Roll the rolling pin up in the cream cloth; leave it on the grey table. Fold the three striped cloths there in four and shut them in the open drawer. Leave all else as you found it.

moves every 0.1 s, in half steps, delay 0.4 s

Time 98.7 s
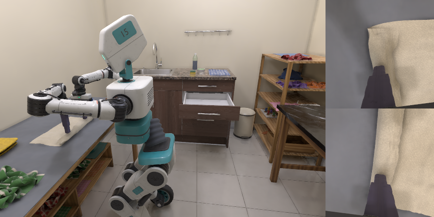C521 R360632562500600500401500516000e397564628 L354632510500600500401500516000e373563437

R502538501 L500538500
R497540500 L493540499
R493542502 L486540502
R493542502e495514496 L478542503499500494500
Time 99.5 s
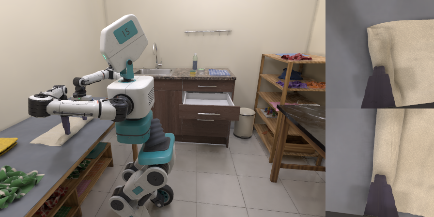C521 R359635562497600500401497516000e396566628 L353635510498600500401498516000e372564437

R496534502 L485532503
R493528502 L483528502
R493524502 L483522502
R493520502 L483518502
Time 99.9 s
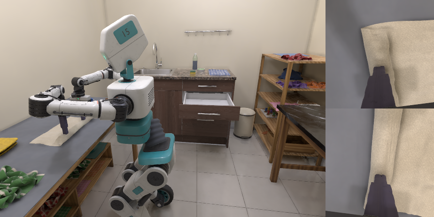C521 R356635563497600500401497516000e396565627 L350635511498600500401498516000e371565438

R492514504 L482514504
R489512504 L482510504
R485508503 L483506502
R485504503 L483504502
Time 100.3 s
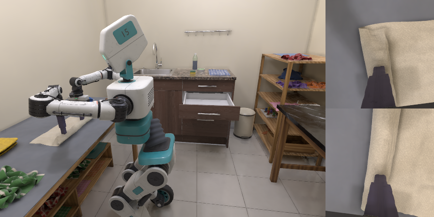C521 R354635563499600500401499516000e395566626 L347635511500600500401500516000e371565440

R485502503 L482502504
R485500503 L482500504
R482498504 L483498502e499492507
R482496504 L483498502
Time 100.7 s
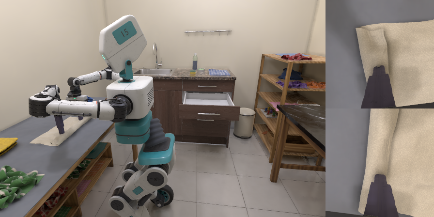C521 R351635564500600500401500516000e394566625 L343635512500600500401500516000e370565441

R483498502 L482498504
R483500502 L482500504
R482502504 L482500504
R482500504 L482502504
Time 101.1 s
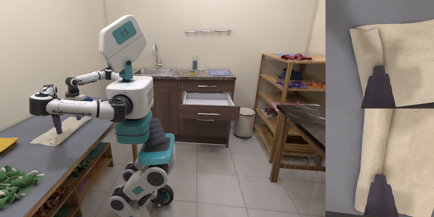C521 R347634564500600500401500516000e394566624 L340634512500600500401500516000e370565443

R483500502 L482502504
R483500502 L483502502
R483502502 L485500503
R489502501 L490500503
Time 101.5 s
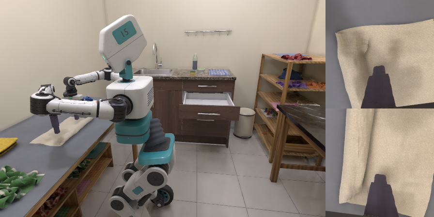C521 R344634565500600500401500516000e393566622 L336634513500600500401500516000e369565445

hold
hold
R506494499 L504494498
R511488499 L510488497
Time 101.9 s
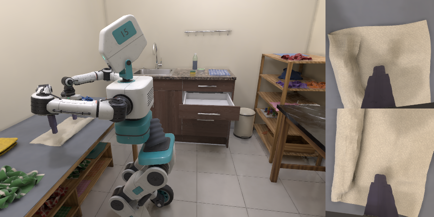C521 R340634565500600500401500516000e391567621 L332634513500600500401500516000e369566447

R517482498 L517482498
R520480498 L520482498
R522484497 L522484495
R527490495 L525488494
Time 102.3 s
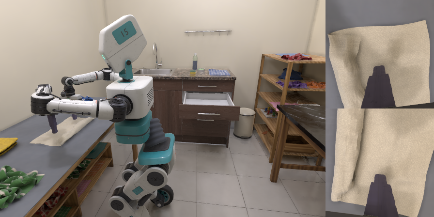C521 R341633565500600500401500516000e391566620 L333633513500600500401500516000e369565447

R533494493 L534494496
R542498492 L542500495
R552502493 L552502493e510488477
R559502490 L559502490e511490473
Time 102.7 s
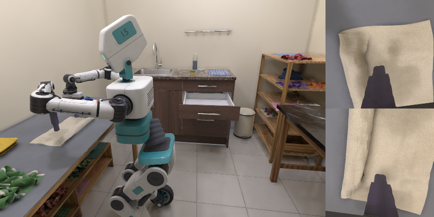C521 R345630565500600500401500516000e393564622 L337630513500600500401500516000e370563445

R561502490 L560500489e510496475
R556502491 L556502491e509498479
R543502494e511490509 L546502493e507496485
R532502495e506490505 L534504496
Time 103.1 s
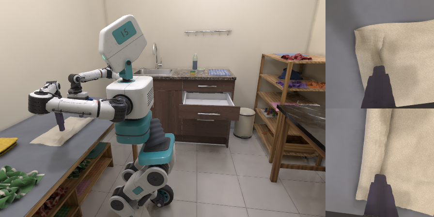C521 R354629563500600500401500516000e395564626 L346629511500600500401500516000e372562441

R521508496 L520508498
R510514497 L510514497
R504522501 L504522498
R504528501 L504528498
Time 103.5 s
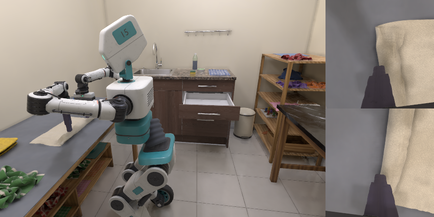C521 R366629561500600500401500516000e398562629 L358629509499600500401499516000e374561436

R503532500 L503532500
R502530497 L503530500
R501524498 L503524500
R502516501 L500516500
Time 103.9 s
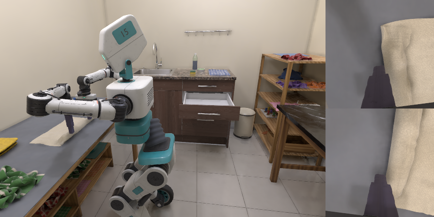C521 R369632561500600500401500516000e398563630 L360632509500600500401500516000e374562435

R496510502 L496510502
R492506501 L492506501
R489502501 L489502501
R489500501 L489500501
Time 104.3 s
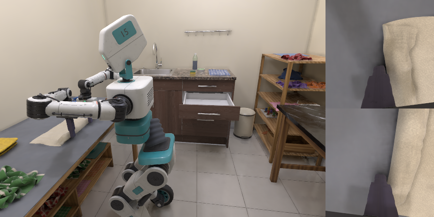C521 R369639561500600500401500516000e398566630 L361638509500600500401500516000e373565435

R489500501 L489500501
R489500501 L488500503
R488496503 L488496503
R488492503 L489492501
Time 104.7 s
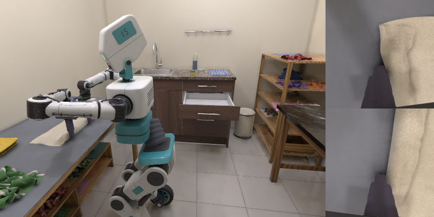C521 R368640561500600500401500516000e397567630 L360640509500600500401500516000e373566435

R486488502 L489488501
R486488502 L488488503
R488490503 L488490503
R488492503 L486490502
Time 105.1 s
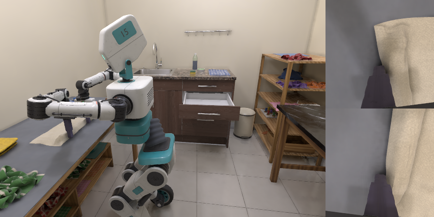C521 R365640561500600500401501516000e397567629 L357640510500600500401500516000e372566436

R486492502 L486492502
R486492502 L485492503
R486494502 L485494503
R485496503 L485494503
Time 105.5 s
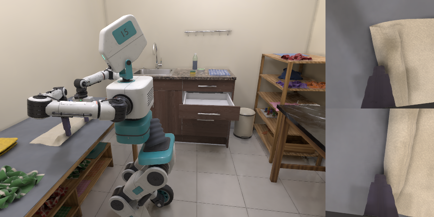C521 R362637562500600500401500516000e397566629 L354637510500600500401500516000e372565437

R483496502 L483496502
R483496502 L483498502
R485498503 L483498502
R485500503 L485498503
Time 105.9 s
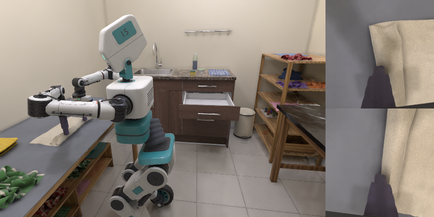C521 R359635562500600500401500516000e396566628 L351635510500600500401500516000e372565438

R483500502 L485500503
R483500502 L483500502
R483502502 L483500502
R485502503 L485502503
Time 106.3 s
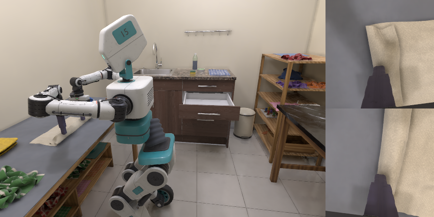C521 R356635563500600500401500516000e395566627 L347635511500600500401500516000e371565439

R490502503 L490502503
hold
hold
hold
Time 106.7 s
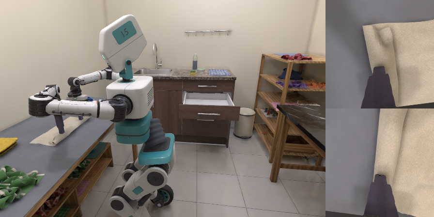C521 R352634564500600500401500516000e394566625 L344634512500600500401500516000e370565441

hold
R500494500
R500484500 L500502500
R500480500
R500482500
R506488499
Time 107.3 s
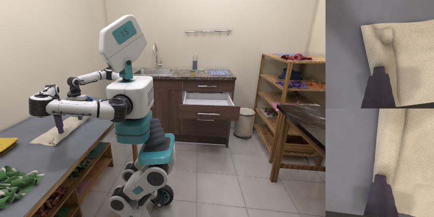C521 R351634564500600500401500516000e394566625 L343634512500600500401500516000e370565442

R512492497
R520496498
R525498497
R524498496
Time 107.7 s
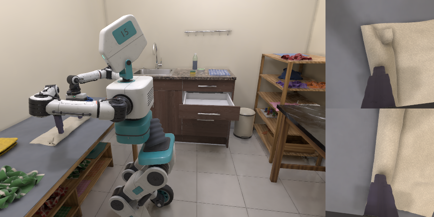C521 R351631564500600500401500516000e395565625 L343634512500600500401500516000e370565442

R518500496
R510510497
R504520498e500500500
R503530500
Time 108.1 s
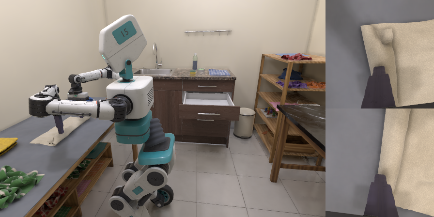C521 R354630563500600500401500516000e396564626 L343634512500600500401500516000e370565442

R502536501
R502536501
R500528500
R497516500
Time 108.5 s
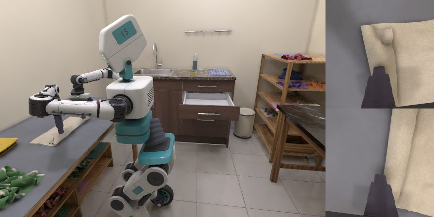C521 R358632563500600500401500516000e396564627 L343634512500600500401500516000e370565442

R493508502
R492504501 L500494500
R493502499 L500486500
R496500499 L500480500e503484502
